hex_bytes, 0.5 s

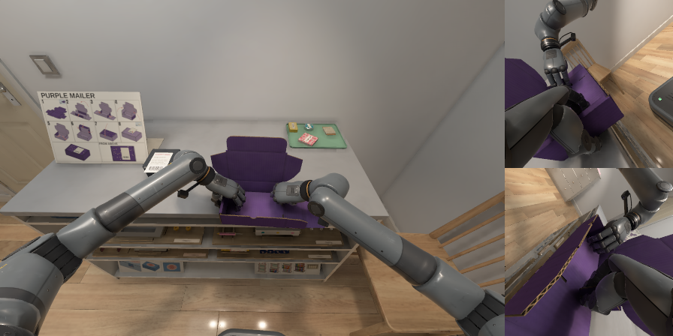R 105 579 410, -2 90 43, -99 -9 14, 1, tips 16 34 124, 24 50 125, 6 52 123, -13 52 121. L -83 583 390, 4 100 -1, -100 4 9, 43, tips 17 -16 123, 26 -75 124, 6 -75 124, -15 -77 121. Base. Camera 1450, 0 71 71, 100 0 0

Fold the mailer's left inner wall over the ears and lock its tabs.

7507C96557AD83B737D3480A7AF7FD80F87E80780085A80A7F188F7FE7FA7F77F580080080084B8037F480D8007F280C8007F4805800800800800800800
